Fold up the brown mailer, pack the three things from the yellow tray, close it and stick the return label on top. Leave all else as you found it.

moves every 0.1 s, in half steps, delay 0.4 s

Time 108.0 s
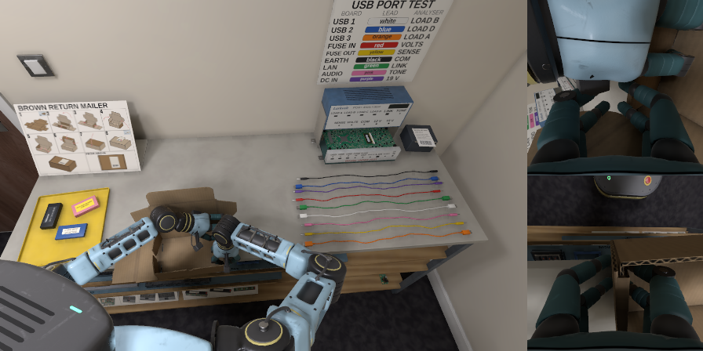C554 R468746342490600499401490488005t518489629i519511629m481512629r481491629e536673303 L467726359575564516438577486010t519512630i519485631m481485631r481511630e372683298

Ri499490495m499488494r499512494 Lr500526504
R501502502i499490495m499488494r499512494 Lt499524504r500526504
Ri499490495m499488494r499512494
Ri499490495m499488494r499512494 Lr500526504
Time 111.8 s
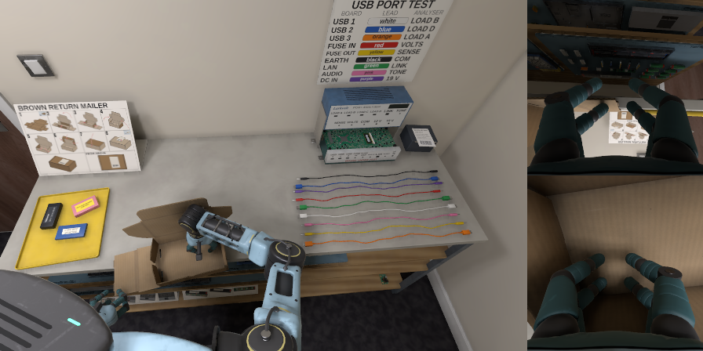C554 R448744352499600504401500486026t519479631i519521631m481521630r481480629e512675313 L378754310491565576401502486033t518525631i519475631m481484625r481525631e323671255

R500532504m500502503r500496504 L495434538487524480500m500476510
Rr500496502 L514418527489528474500m500479507
Rm500501501 L535404518492530472500m500483503
Rt500501500 L549406519493530469500m500492501
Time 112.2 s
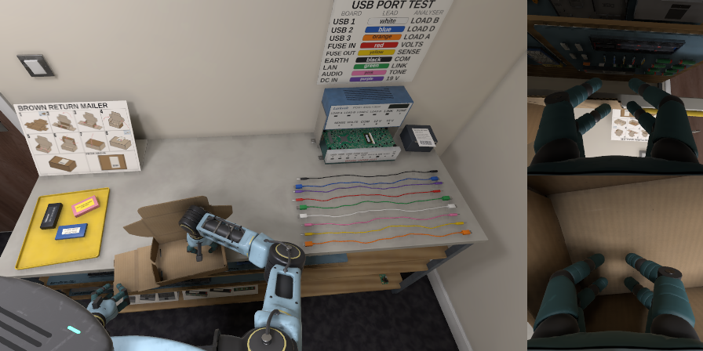C554 R448745352500600504401500486026t519479631i519521631m481521630r481481630e512676313 L377752316497564577401506491033t518525631i519475631m481485626r481525631e323671256

L556418519494528471500m500506498
L558430521495524473500i500498500m500512496
Ri500502500r500497501 L553446521485518476500m500512496
L544460522468512478500m500508497
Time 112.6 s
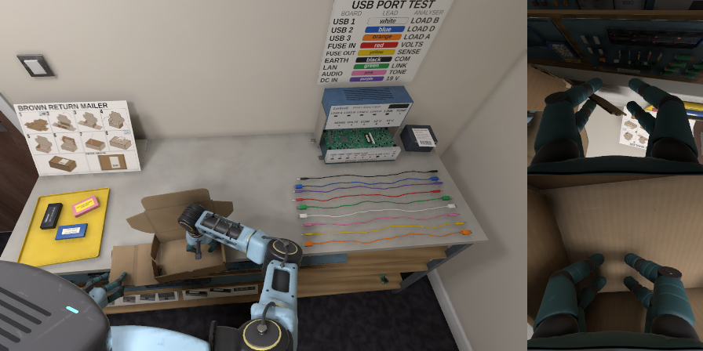C554 R447746352500600501401501486025t519479631i519520631m481521631r481479632e512676314 L380739320519567572402521507032t518525631i519476631m481462635r481525631e316655254

L537470526449510478500i500497501
Ri500502501 L533474534439508474500i500496501m500506499
L532474541435508470500i500494501
Ri500501501 L530478557436508464500i500492502m500509499
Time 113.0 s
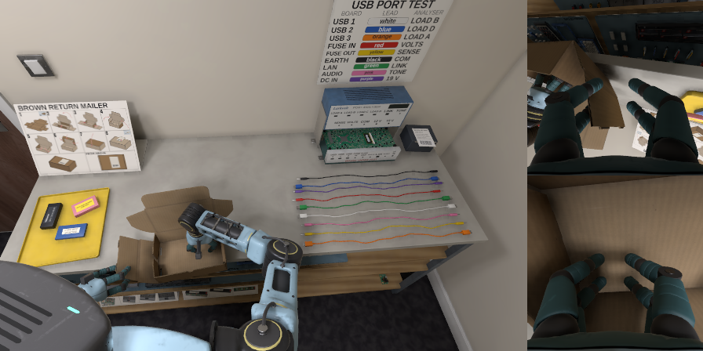C554 R447746353500600501401500486025t519479631i519521631m481521631r481479632e512676313 L389730322536569563407534516031t518525631i519477630m481471632r481525631e314650254

Rm500502501 L525480576436508457500i500490502m500511498
L530482587443508453500i500488502m500513497e533526595
Rt500498501i500500501m500503500r500497501 L544486583455506453500i500485503m500514497e538534589
L560494567470504459500i500481503m500516497e540538576
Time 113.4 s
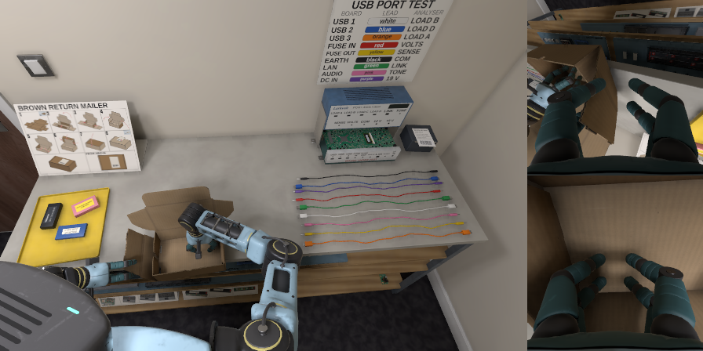C554 R447746353500600501401500486025t519480631i519522631m481520631r481479631e511676314 L393727326549580536414550505027t518525631i519481630m481468632r481525631e315649261

L569508544483500473500i500476505m500517497
Ri500499501 L572516526i500469506m500517497
Rt500498500i500501501 L572522517496498498500i500463508m500515497
Rr500502499 L567524513493498516500i500457510
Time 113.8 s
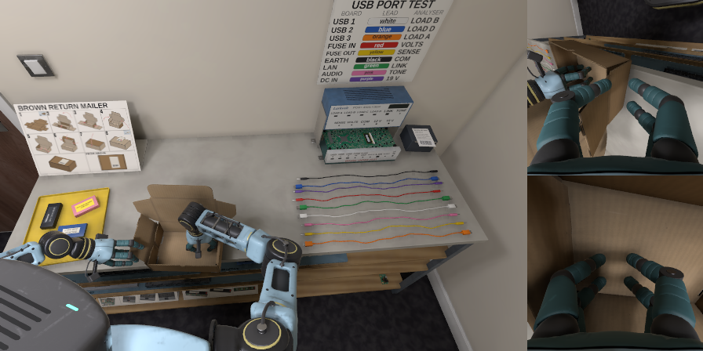C554 R447746353500600501401500486025t519480631i519522631m481521631r481479631e511676314 L397725336566574514426567494019t518525631i519489627m481468632r481525631e319652272

Rt500501500i500504501r500505499 L558526511490498541500i500451511m500512498
Rt500503499i500501500m500498499r500508498 L550532509486496565500i500445511
Rt500509498i500494498m500491498r500515497 L539536506485496582500i500445506m500514499
Rt500515496i500486495m500483495r500519494 L526534505485496587500i500475502m500506500e588470608
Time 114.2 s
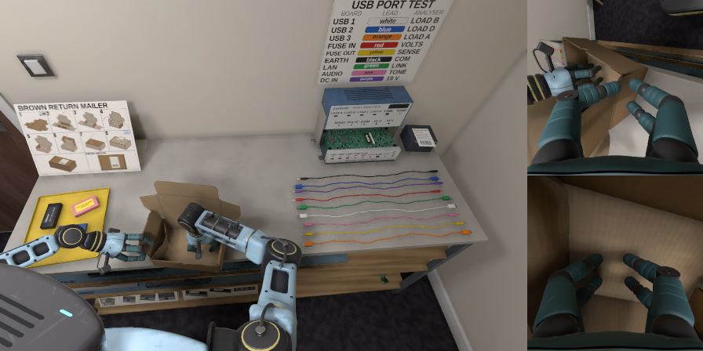C554 R448746352502600501401502486025t518476631i519518631m481521631r481472632e511675314 L405726340571569510431572492009t518525631i519500620m481476630r481525631e323657280

Rt500516495i500483493m500481493r500521493 L514532496489496582500i500513500m500494502e592476596
Rt500512497i500488495m500486495r500515495 L510540487491498569500i500525501m500490502e591490580
Rt500496503i500514504m500512504r500491504 L510552478494498551500i500523500m500490502e576508554
Ri500517506r500487505 L509560469494500536500i500517498m500494500e561520535
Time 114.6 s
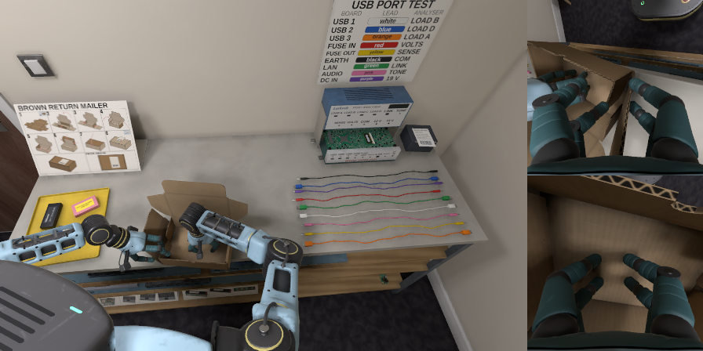C554 R449746352502600500401502486019t519478630i519514629m481516629r481481630e511676314 L413731340540592504409540488061t519525631i519448631m481485629r481525631e334653296

Rt500490505m500515505r500487505 L509564461495500526500i500514498m500497500r500492499e549526522
Rt500489505i500511504m500514504r500487504 L505558459494502520500i500514498r500495499
Rt500488505i500511504m500513504r500488504 L502544466495504515500i500514498
Rt500488504i500511503m500513503r500488503 Li500515499r500495499
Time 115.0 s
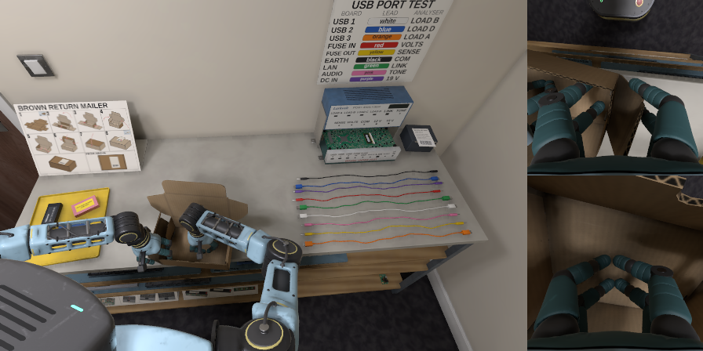C554 R448747352501600499401501486009t519486628i519511628m481510628r481489628e511676314 L414737339509600502402510485042t518525631i519467632m481475631r481529632e346652306

Rt499487504m500511503r500489503 Li500517499r500494499
Rt499487503i500509502m500510502r500490502 Li500518499r500493499
Rt499487503i500509502 Lt500498500i500519499
Rt499486502m500509502 Li500520499r500493500
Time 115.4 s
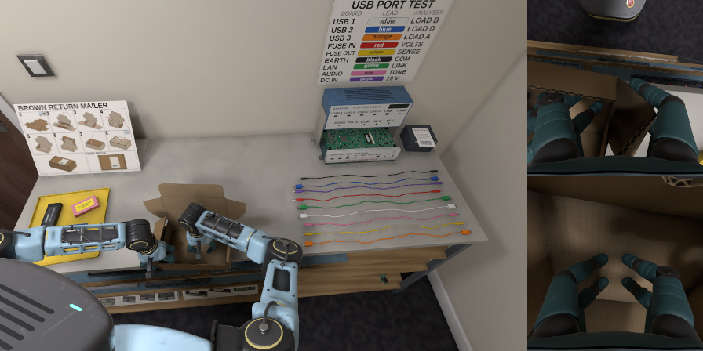C554 R447746352501600500401500486018t519483630i519517630m481518630r481482630e511676313 L414741336503600502402503483041t519526631i519468630m481475631r481528631e349654307

Rr500492502 Lt500505500i500514500m500493500r500499500
Rt499487502m500507502 L499516487t499513500i500506501m500487500r500507500
L500506496t499515500i500505501r500509500
Rm500506502r500494502 L499496506i500503501m500492500r500509500
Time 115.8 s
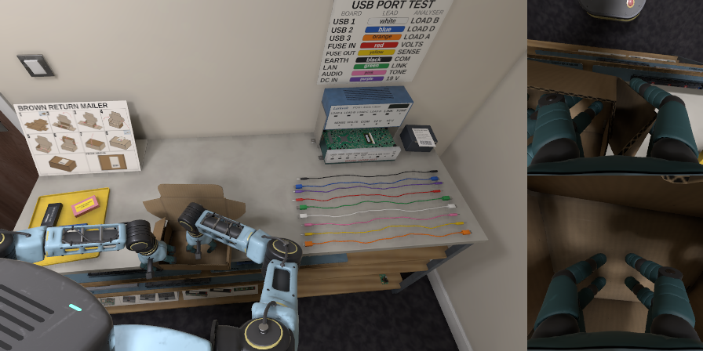C554 R447746352500600500401500486024t519481631i519521631m481522631r481478631e511676314 L414741336503600502402503482041t519526631i519469631m481475631r481528631e349654307

L499488514t500502500i500503501
Rt500491502m500505502r500495502 L499476522498512504500i500501500r500503500
Rt500492502i500505502 L496460528498518504500t500497500i500500499
Rt500493502 L495448534499522503500i500496499
